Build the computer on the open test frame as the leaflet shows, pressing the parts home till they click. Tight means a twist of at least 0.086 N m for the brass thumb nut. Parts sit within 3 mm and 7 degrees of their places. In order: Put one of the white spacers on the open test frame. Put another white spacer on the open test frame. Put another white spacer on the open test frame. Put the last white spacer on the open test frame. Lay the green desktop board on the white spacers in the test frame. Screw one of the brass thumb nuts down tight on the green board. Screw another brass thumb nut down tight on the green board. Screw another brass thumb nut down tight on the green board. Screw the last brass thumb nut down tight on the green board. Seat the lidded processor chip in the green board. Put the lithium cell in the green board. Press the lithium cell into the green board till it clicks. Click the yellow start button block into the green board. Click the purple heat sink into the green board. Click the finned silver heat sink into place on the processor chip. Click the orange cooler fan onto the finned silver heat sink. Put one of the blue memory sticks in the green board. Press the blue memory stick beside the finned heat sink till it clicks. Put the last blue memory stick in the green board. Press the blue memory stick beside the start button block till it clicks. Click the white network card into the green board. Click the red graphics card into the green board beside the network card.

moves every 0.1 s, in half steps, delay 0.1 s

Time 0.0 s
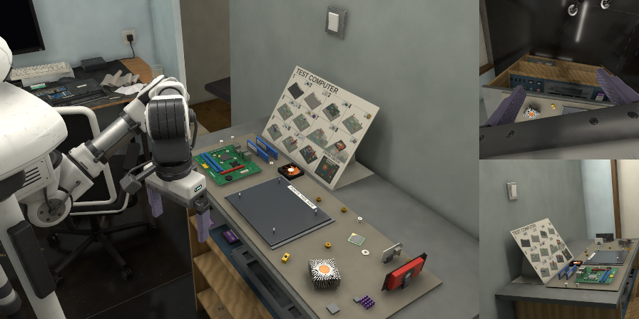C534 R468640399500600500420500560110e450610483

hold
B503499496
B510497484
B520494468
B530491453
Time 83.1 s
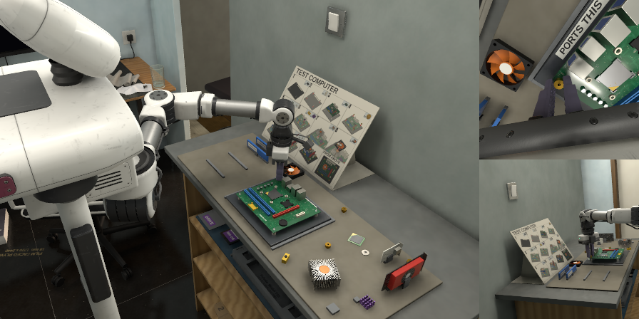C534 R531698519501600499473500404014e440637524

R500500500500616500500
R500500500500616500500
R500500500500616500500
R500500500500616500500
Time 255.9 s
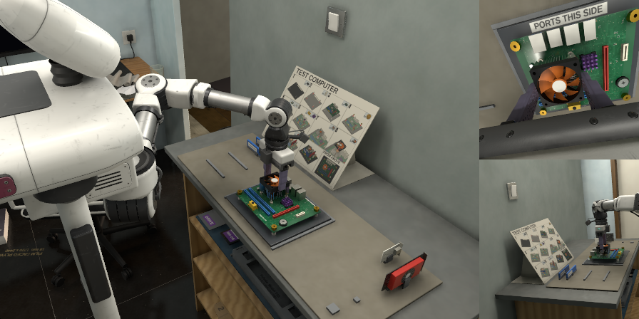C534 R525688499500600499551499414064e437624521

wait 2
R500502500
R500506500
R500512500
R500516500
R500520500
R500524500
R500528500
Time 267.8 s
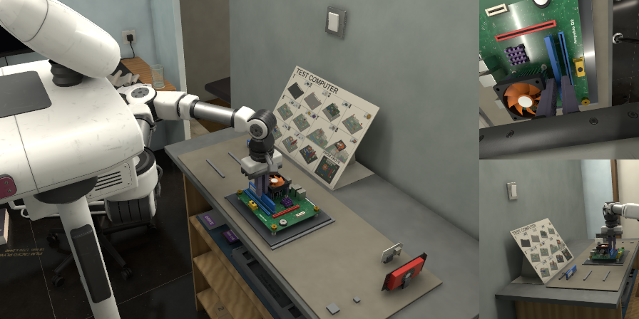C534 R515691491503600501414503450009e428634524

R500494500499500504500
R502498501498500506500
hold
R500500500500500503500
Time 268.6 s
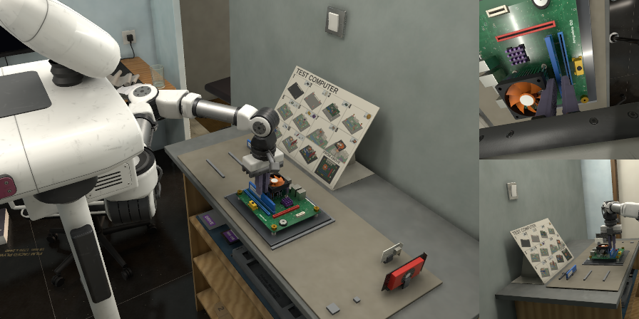C534 R515690491500600500414500450009e430633524

hold
hold
hold
hold
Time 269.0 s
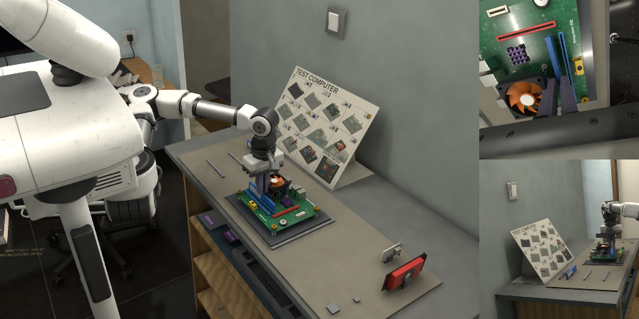C534 R515690491500600500414500450000e430633524

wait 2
R500502500
R500506500
R500510500
R500512500
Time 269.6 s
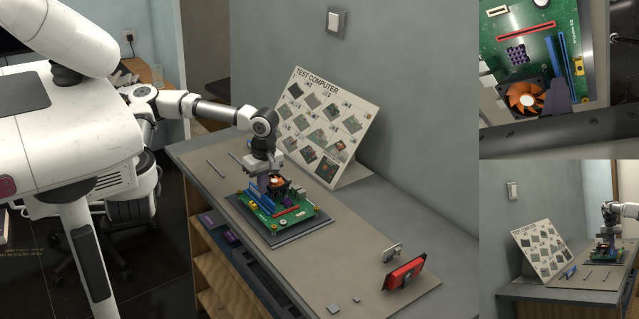C534 R515691491500600500414500450000e430634524

R500514500
R500518500
R500524500
R500528500
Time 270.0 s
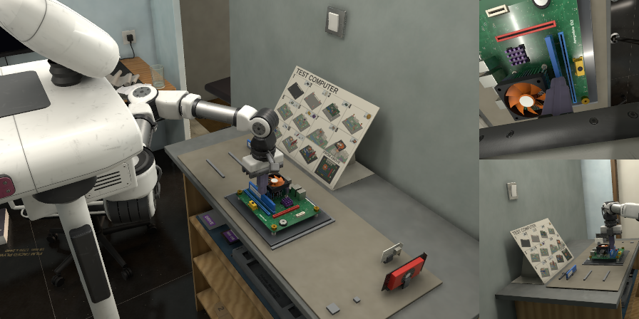C534 R515691491501600500414501450000e430634524

R500532500
R500536500
R502502501500500500500
R502502501499500502500
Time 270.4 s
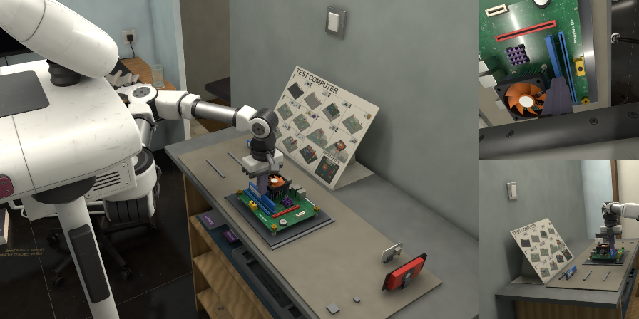C534 R515691491501600500414501450000e430634524

hold
hold
R498504499
hold
hold
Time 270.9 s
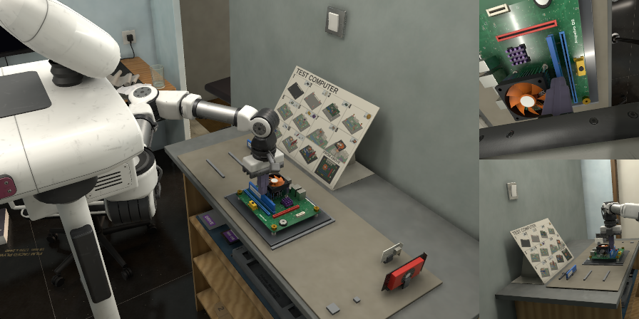C534 R515691491501600500414501450000e430634524

R497492498
R497474498
R498450499
R502432501
R501442526
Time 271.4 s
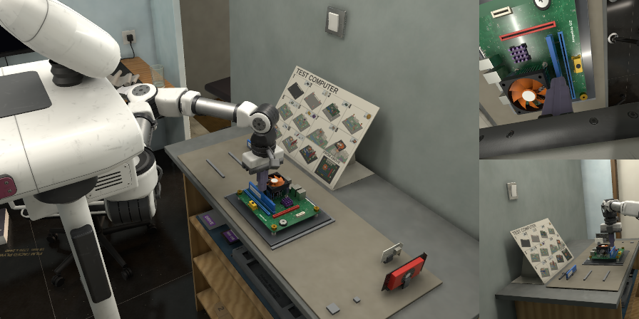C534 R515686491500600500414500450000e430631523

R500466563500500500518
R499486594
R499494610
R500498616
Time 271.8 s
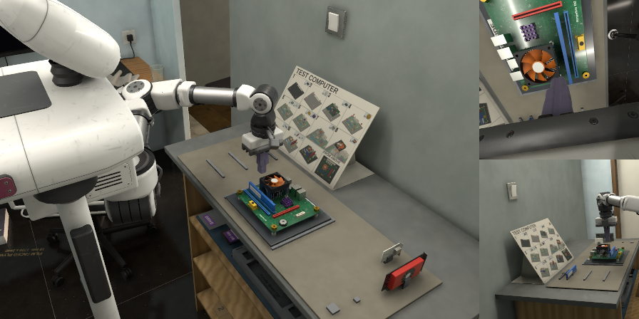C534 R515677502501600500414500450003e427629522

R500500618
R500502618502500501500
R500502618
R500506616
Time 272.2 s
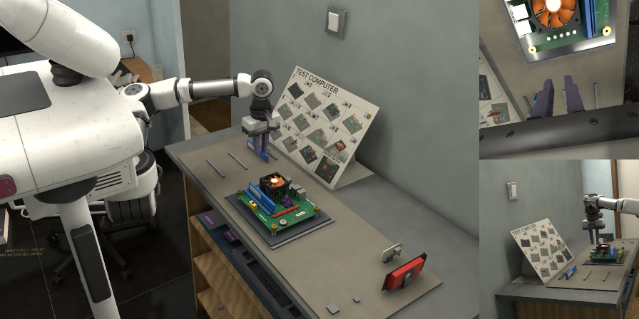C534 R515677527500600500414500450018e425631523

R500510616
R501522614
R502532612
R502548597
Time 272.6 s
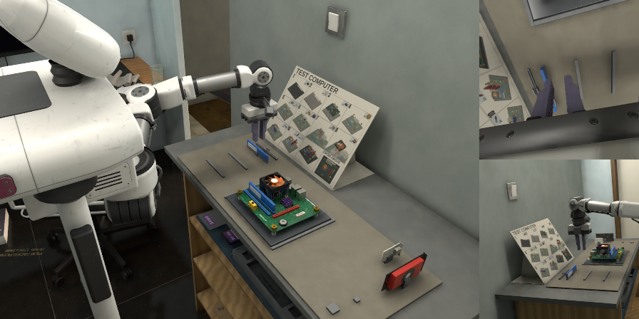C534 R515679551500600499414500450018e430634524

R502560574
R502560547
R503548522
R502530507
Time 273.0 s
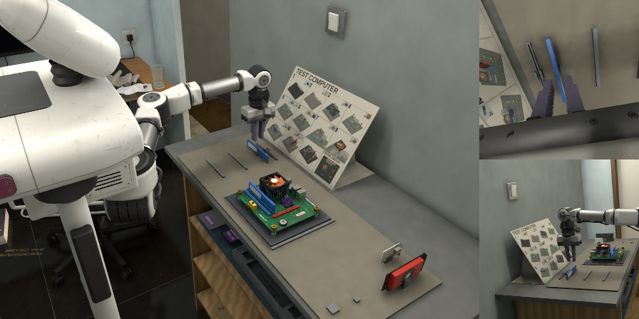C534 R515690567500600499414500450018e435640525

R503512500
hold
hold
R500502500500498500500
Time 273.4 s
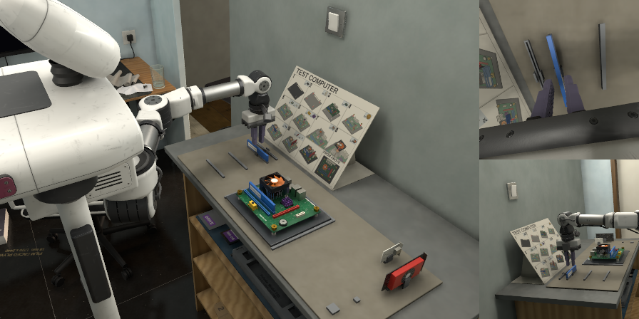C534 R516694568500600500414500450018e436641525

R500512500
R500522500
R500526500
R500522500
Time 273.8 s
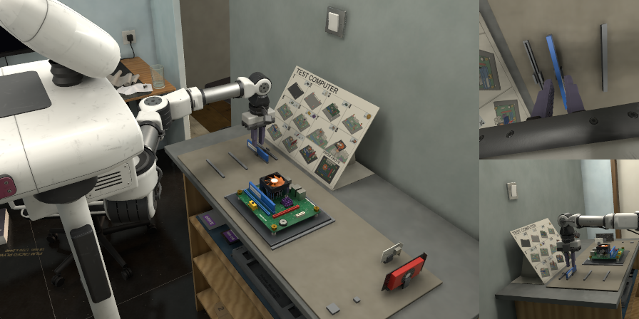C534 R516696568500600500414500449018e435643525

R500514500
hold
hold
R500500500500500500482
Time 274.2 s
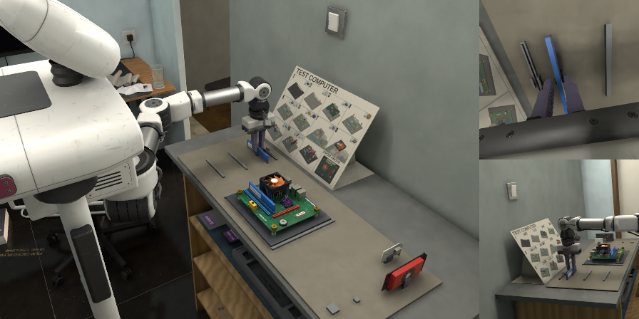C534 R516700568500600500414500449018e435644525

hold
hold
hold
hold
hold
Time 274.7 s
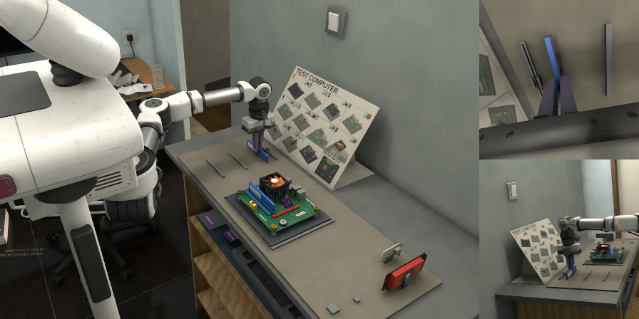C534 R516700568500600500414500449005e435644525

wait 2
R500482500
R500466500
R500458500
R500466500
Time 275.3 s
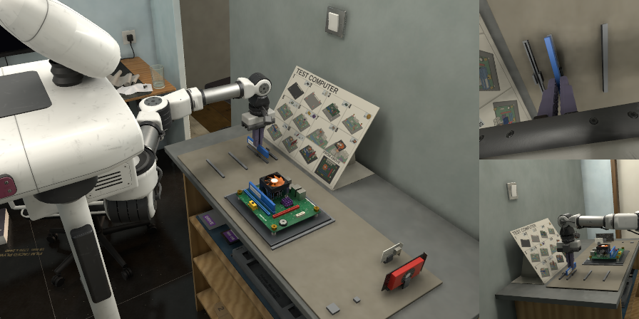C534 R516695568500600500414500449005e435642525

R501480498
hold
R500498500
hold
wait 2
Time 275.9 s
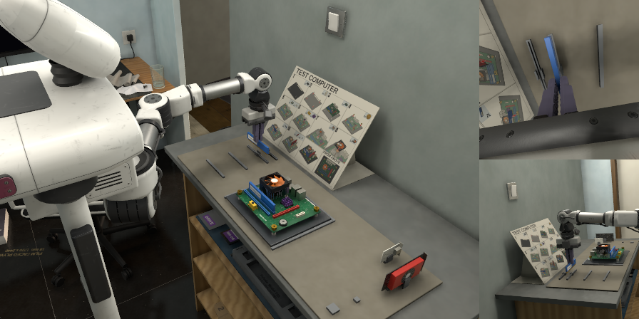C534 R516691568500600500414500449005e436640525

R501480498
R500458490
R498436466
R496430439
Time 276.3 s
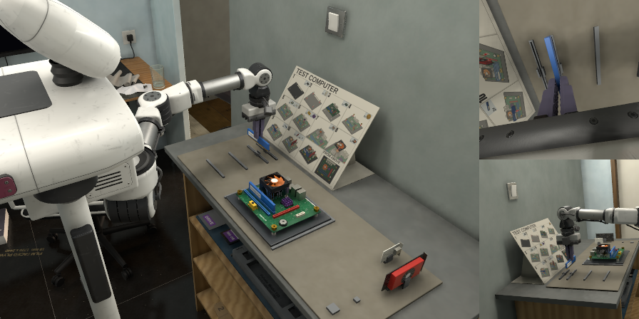C534 R516686566500600500414500449005e436638524

R495436411
R492454391
R492472381
R493484377
